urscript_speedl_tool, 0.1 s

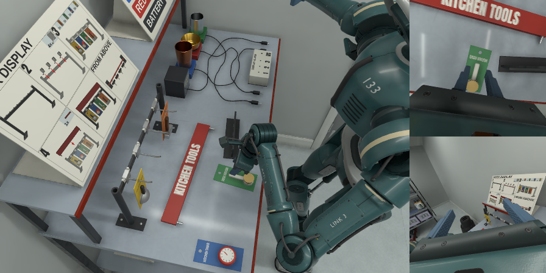R 160 384 687, -75 7 -65, -66 0 76, 110. L 101 882 512, -27 96 9, 29 -1 96, 34. Base. Camera 954, 0 81 58, 100 0 0

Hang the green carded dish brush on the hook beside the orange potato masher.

speedl(in_tool([0.000, 0.000, 0.000, 0.00, 0.00, 0.00]), a=5) # right
rq_move(0) # right
speedl(in_tool([-0.007, -0.005, 0.019, 0.00, 0.00, 0.00]), a=5) # left
rq_move(176) # left
set_base([0.000, 0.000, 0.00])
